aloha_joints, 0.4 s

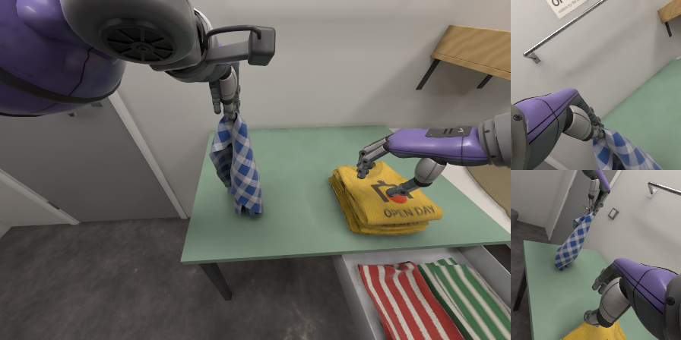R joints 97 94 -55 135 100 -51 -1, 403 -237 1003, 10 9 -99, 73 67 14, 41, tips 15 19 124, 21 75 125, 4 75 125, -13 76 121. L joints 130 37 -72 128 56 -97 79, 495 44 1103, 29 -4 -96, -95 10 -29, 0, tips 15 -40 126, 22 -50 126, 4 -48 126, -13 -47 122. Torso joints 368. Base. Head 0 45. Camera 186 0 1250, 71 0 -71, 0 -100 0
[2.268, 0.637, -1.257, 2.238, 0.978, -1.693, 1.375, 0.00, 0.015, -0.040, 0.126, 0.022, -0.050, 0.126, 0.004, -0.048, 0.126, -0.013, -0.047, 0.122, 1.692, 1.644, -0.968, 2.355, 1.741, -0.896, -0.026, 0.43, 0.015, 0.019, 0.124, 0.021, 0.075, 0.125, 0.004, 0.075, 0.125, -0.013, 0.076, 0.121, 0.368, 0.000, 0.000, 0.000, -0.001, 0.784]

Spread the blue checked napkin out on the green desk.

[2.198, 0.624, -1.332, 2.139, 0.895, -1.589, 1.331, 0.00, 0.019, -0.080, 0.105, 0.018, -0.028, 0.114, 0.005, -0.036, 0.119, -0.013, -0.048, 0.122, 1.692, 1.645, -0.969, 2.355, 1.741, -0.896, -0.026, 0.43, 0.015, 0.019, 0.124, 0.021, 0.075, 0.125, 0.004, 0.075, 0.125, -0.013, 0.076, 0.121, 0.368, 0.000, 0.000, 0.000, -0.002, 0.783]
